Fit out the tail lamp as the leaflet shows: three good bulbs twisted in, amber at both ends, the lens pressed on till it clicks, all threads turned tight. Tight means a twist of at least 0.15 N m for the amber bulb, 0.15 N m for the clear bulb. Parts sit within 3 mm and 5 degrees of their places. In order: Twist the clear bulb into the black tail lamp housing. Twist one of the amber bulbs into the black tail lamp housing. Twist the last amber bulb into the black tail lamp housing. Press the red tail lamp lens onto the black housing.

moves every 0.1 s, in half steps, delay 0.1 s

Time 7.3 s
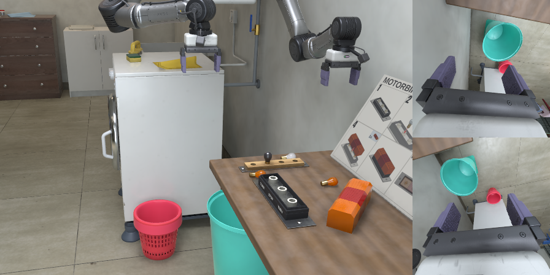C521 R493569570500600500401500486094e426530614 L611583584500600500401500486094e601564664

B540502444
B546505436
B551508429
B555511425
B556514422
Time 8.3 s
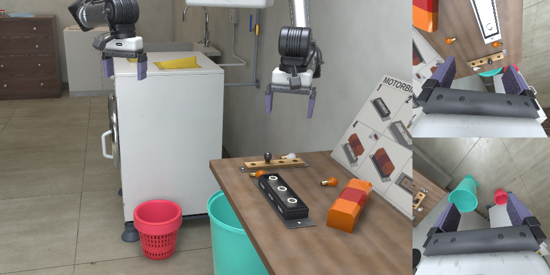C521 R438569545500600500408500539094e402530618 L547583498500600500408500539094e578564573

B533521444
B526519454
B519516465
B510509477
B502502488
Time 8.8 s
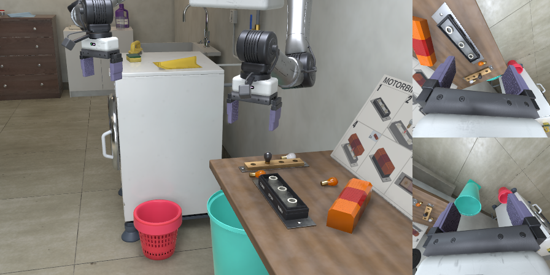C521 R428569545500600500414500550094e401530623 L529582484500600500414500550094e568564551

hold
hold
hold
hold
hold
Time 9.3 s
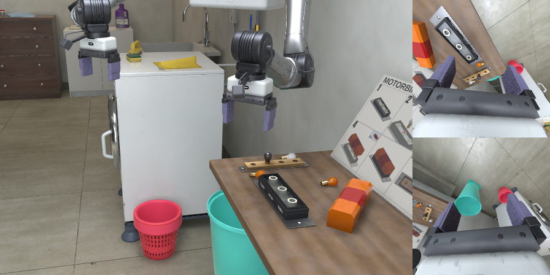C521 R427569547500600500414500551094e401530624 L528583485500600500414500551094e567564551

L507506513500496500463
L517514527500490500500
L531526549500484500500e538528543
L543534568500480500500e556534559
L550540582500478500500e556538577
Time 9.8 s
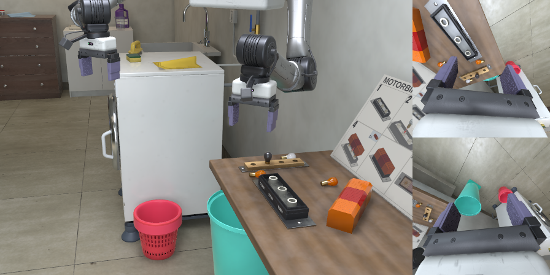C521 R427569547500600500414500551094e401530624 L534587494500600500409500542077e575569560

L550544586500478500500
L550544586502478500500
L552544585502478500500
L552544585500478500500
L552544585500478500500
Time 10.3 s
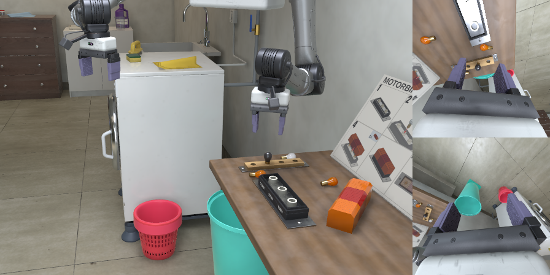C521 R427569547500600500414500551094e401530624 L547599517500600500402500522057e587577585

L552542585502478500500
L550542584502478500500
L550542584500478500500
L548544582500478500500
L545544572500478498500
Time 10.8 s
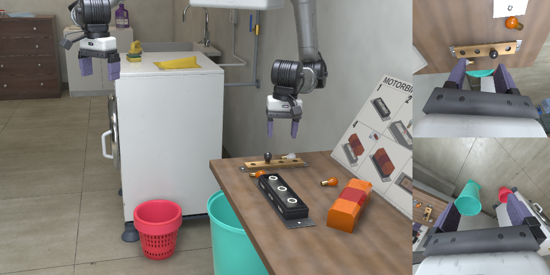C521 R427569547500600500414500551094e401530624 L561610539500600500400500502057e595577613

L536542559500478498500
L526540544500478500500
L519540532500478500500
L512534519500482500500
L505528508500488500500
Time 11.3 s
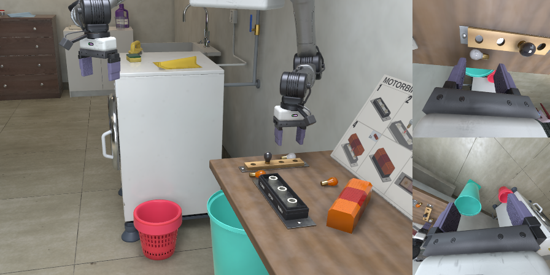C521 R427569547500600500414500551094e401530624 L568622550500600500402500481057e595574627

L500522502
L500514500
L500508500
hold
hold
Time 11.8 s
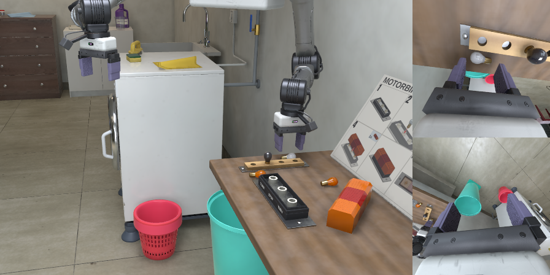C521 R427569547500600500414500551094e401530624 L568625551500600500402500480057e594574628

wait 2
L500508500
L500520500500498500500
L500534500
L500540502
L500534500
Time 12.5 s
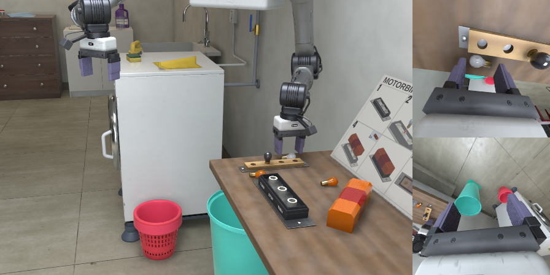C521 R427569547500600500414500551094e401530624 L568631551500600500402500479057e594574628

L500522500
L500510500
L500504500
hold
hold
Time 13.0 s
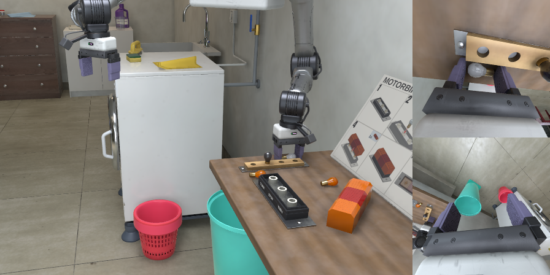C521 R427569547500600500414500551094e401530624 L568634551500600500402500479057e593574627

hold
L500500500500500500497
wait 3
L500500500500500500497
hold
L500500500500500500497
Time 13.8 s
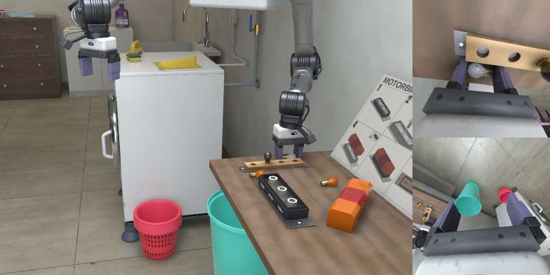C521 R427569547500600500414500551094e401530624 L568634551500600500402500479051e593574627

hold
L500500500500500500497
hold
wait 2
L500492500500500500497
L500478500
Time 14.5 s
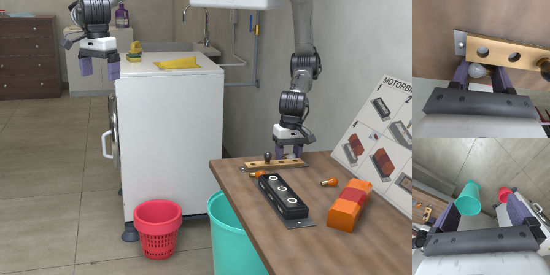C521 R427569547500600500414500551094e401530624 L568634551500600500402500479047e593574627

L500466498
L501460492
L507468471
L513482447
L517492426
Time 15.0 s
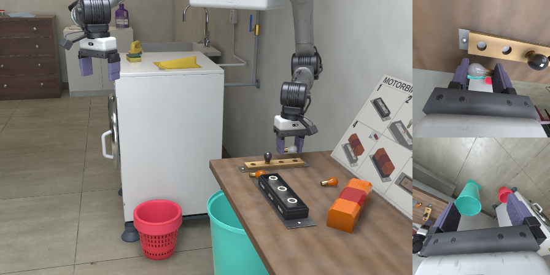C521 R427569547500600500414500551094e401530624 L570626545500600500402500479047e594575623

L518500414
L520510414
L519524422
L514534438
L508534461
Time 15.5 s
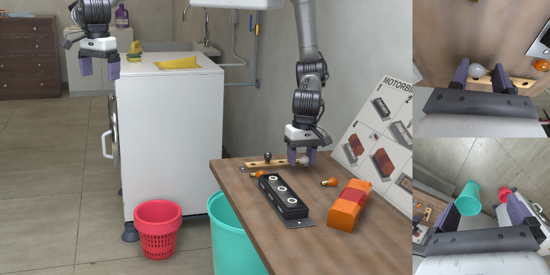C521 R427569547500600500414500551094e401530624 L574630524500600500402500479047e594578603

L504526480
L501516492
L500508498
hold
hold
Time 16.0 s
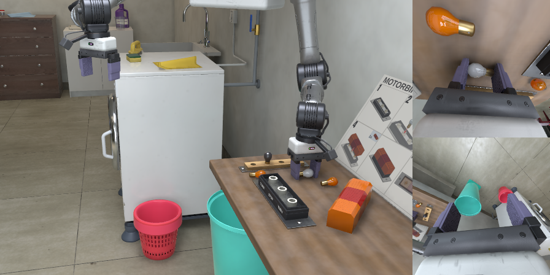C521 R427569547500600500414500551094e401530624 L575634521500600500402500479047e593578600

hold
hold
L500500500500500500508
hold
hold
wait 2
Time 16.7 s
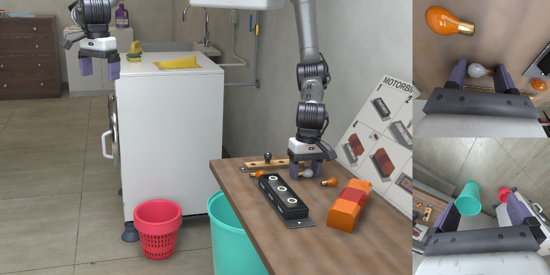C521 R427569547500600500414500551094e401530624 L575634521500600500402500479055e593578600

hold
L500492500
L500476500
L502462500500498500500
L502456500500492500500
L502462500502484500500
L504476500502474500500
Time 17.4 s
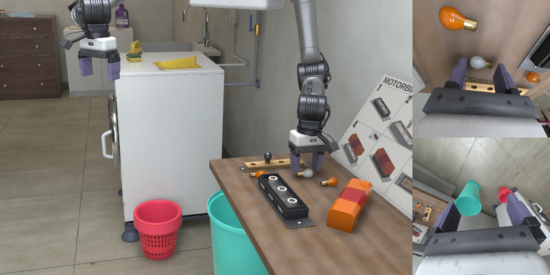C521 R427569547500600500414500551094e401530624 L575626521500600500403500475055e593578601

L506488497500466500500
L508496497500464500500
L508500499500464500500
L508502499500464500500
L506500499500468500500
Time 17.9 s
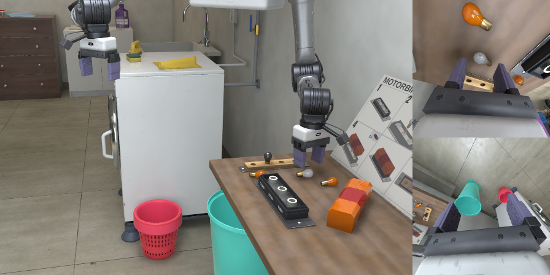C521 R427569547500600500414500551094e401530624 L577624521500600500415500447055e587579602

L504500498500474500500
L502500498500470500500
L502500500500454500500
L500500500500434500500
L498500500500414498500
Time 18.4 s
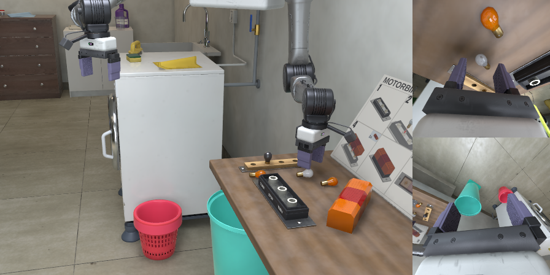C521 R427569547500600500414500551094e401530624 L578624521499600500446500416055e577580602

L498500500500410498500
L500500500500422500500
L500500500500448500500
L500500500500476500500
hold
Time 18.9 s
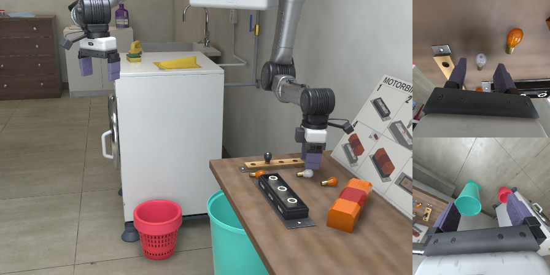C521 R427569547500600500414500551094e401530624 L577624521499600500500500400055e563579601

hold
hold
L500510500500498498483
L500520500500494498500
L500534500
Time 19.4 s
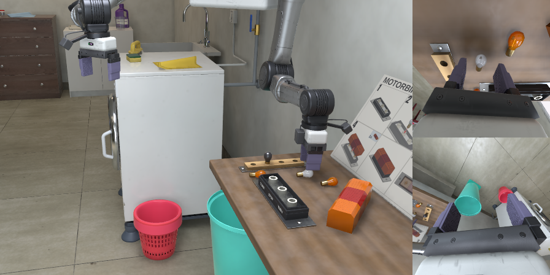C521 R427569547500600500414500551094e401530624 L577626521500600500503500400055e563579601

L500542500500498500500
L502538500
L500524500
L500510500
hold
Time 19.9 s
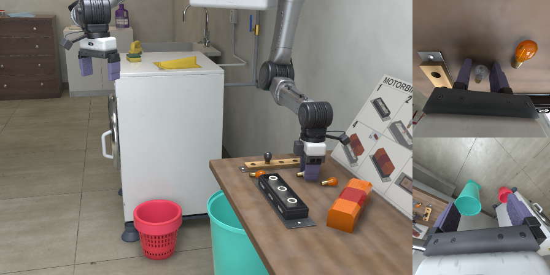C521 R427569547500600500414500551094e401530624 L578633521500600500504500400038e563579601

hold
L500500500500500500497
hold
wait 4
L500500500500500500497
hold
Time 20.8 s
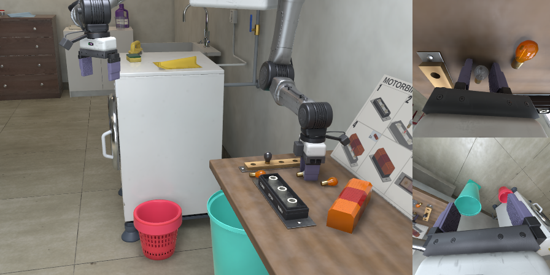C521 R427569547500600500414500551094e401530624 L578634521500600500504500400032e563579601

L500500500500500500497
hold
L500500500500500500497
hold
L500500500500500500497
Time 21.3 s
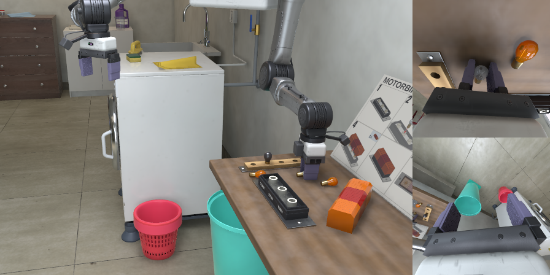C521 R427569547500600500414500551094e401530624 L578634521500600500504500400026e563579601

hold
L500498500500500500497
L500486500
L498474498
L497468492502498496500
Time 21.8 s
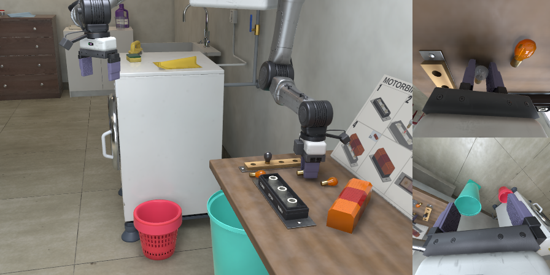C521 R427569547500600500414500551094e401530624 L577630521501600500504500400024e563579601

L496468482501496492500
L490478455500492484500e494498460
L481490431501490474500
L473496410503488470500
L470498402503488472500
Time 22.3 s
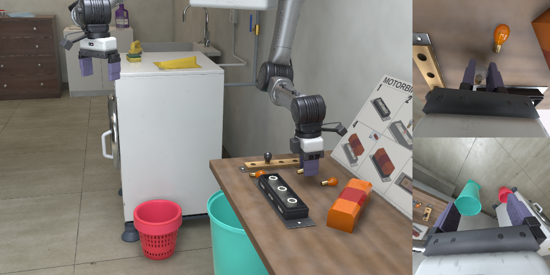C521 R427569547500600500414500551094e401530624 L574626507518598502511500401024e560577588

L473500408505488471500
L478502422505488471500
L485506445504490478500
L493510467500494484500
L497510486501498492500
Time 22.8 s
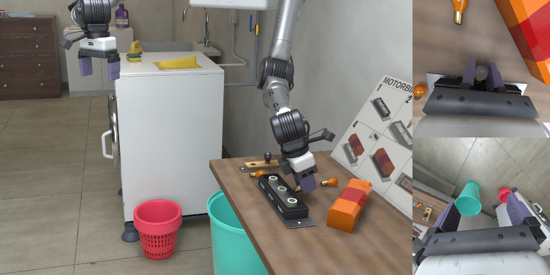C521 R427569547500600500414500551094e401530624 L569628489539591509521500402024e556570565

L498508498
L500504500
hold
hold
hold
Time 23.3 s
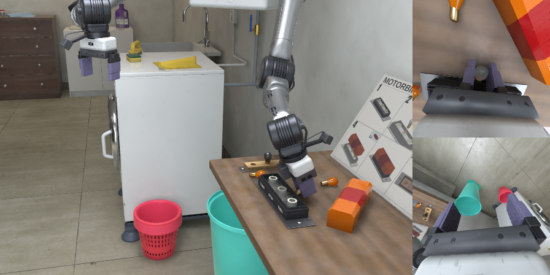C521 R427569547500600500414500551094e401530624 L569629489539591509521501402024e556569564

hold
L496498498498498502500
L492496499
L492494499
L492490499500500502500
L490488497499500506500
L485486495497500514500
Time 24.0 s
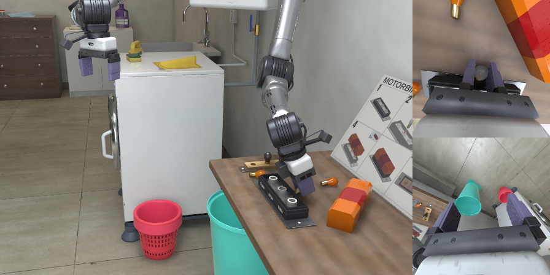C521 R427569547500600500414500551094e401530624 L567627488537593508522500402025e555569565

L483488496494500523500
L480488496493500529500
L480492498493500533500
L482494496493500535500
L486496497493500531500
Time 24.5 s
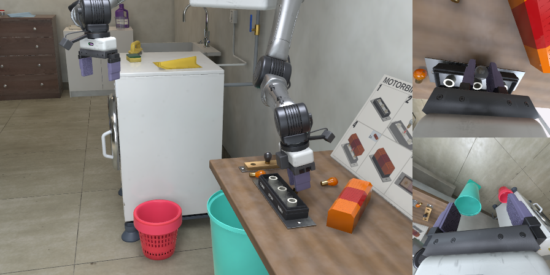C521 R427569547500600500414500551094e401530624 L562624487515599503522500402025e553570567

L490494497494500525500
L494486501497500514500
L500474500
L502470500
L498472498
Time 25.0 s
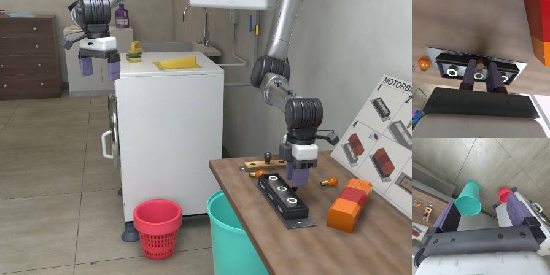C521 R427569547500600500414500551094e401530624 L561620487500600500522500402024e552570568

L480482496e494498499
L463492492
L459500490
L465502491
L480504496
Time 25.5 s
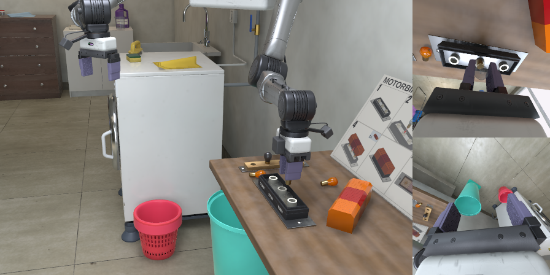C521 R427569547500600500414500551094e401530624 L553617485500600500522500402024e549569567

L490504499
hold
hold
hold
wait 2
L500500498494500499492
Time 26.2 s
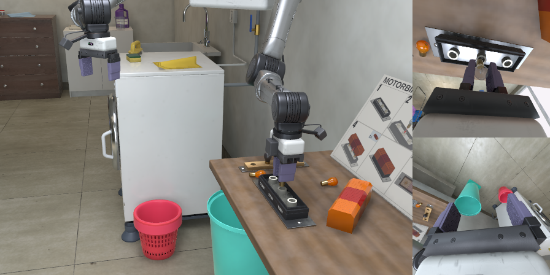C521 R427569547500600500414500551094e401530624 L552617485500600500522500402024e548568567

L502500498488500497500
L500502500485500495492
L500502500487500495500
L500504498492500497500
L500504498
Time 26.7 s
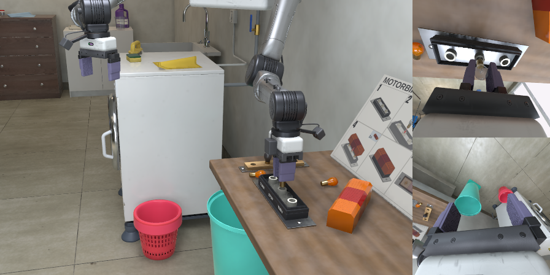C521 R427569547500600500414500551094e401530624 L552618485503599490522490403024e548570571

L502506500
L500508502
L500510502
L500512500
L500512500
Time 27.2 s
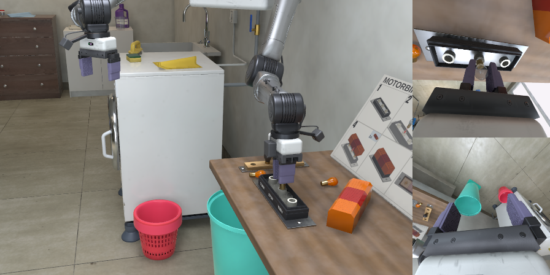C521 R427569547500600500414500551094e401530624 L552620485503599490522489403024e548570571

L500510500
L500508500
L500506500500504500500
L500504500500522500500
L500504498500546500500
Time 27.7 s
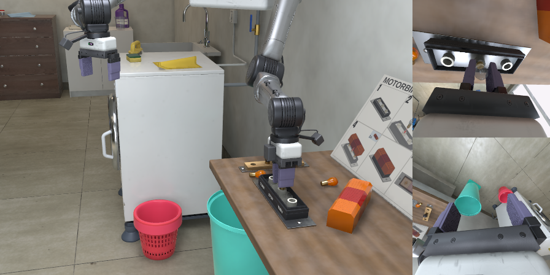C521 R427569547500600500414500551094e401530624 L552622485503599490519489402024e549570571

L500504498500572500500
L500504498500590500500
L500504498500596500500
L500504498500596500500
L500502498500598500500
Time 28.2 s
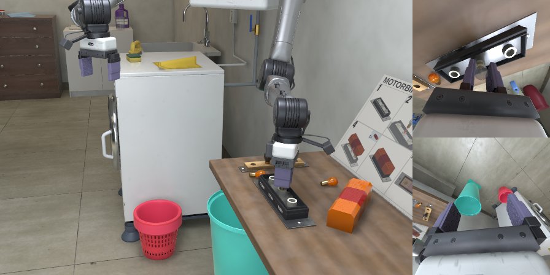C521 R427569547500600500414500551094e401530624 L552622485495599491450489414024e561573570

L500502500498598500500
L500502500498598498500
L500502498500596498500
L500502500500582500500
L500500500500564500500
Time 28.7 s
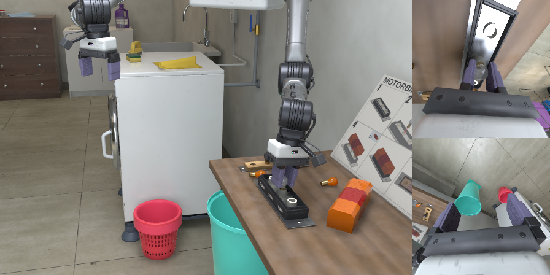C521 R427569547500600500414500551094e401530624 L551622485489599498401489488024e574572565

L500498500500538500500
L500494500
L500494500500506500500
hold
hold
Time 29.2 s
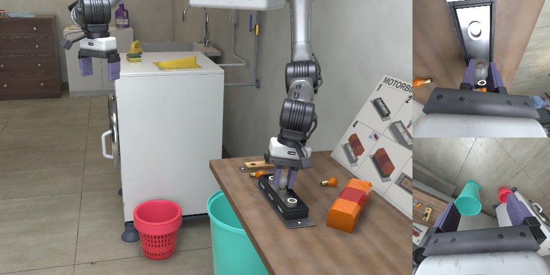C521 R427569547500600500414500551094e401530624 L551622485489599500401489505024e576571564

L500494500500502498514
hold
hold
hold
hold
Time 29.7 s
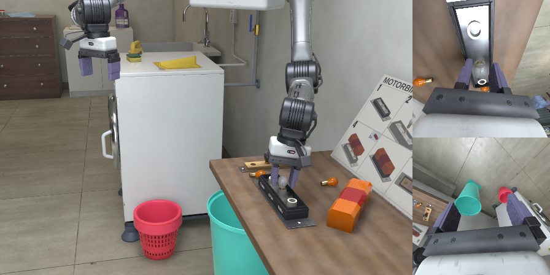C521 R427569547500600500414500551094e401530624 L551621485489599500401490506038e577571564

hold
L500492500
L500480500
L502470500500498498500
L502466502500492496500
L498470504498484496500
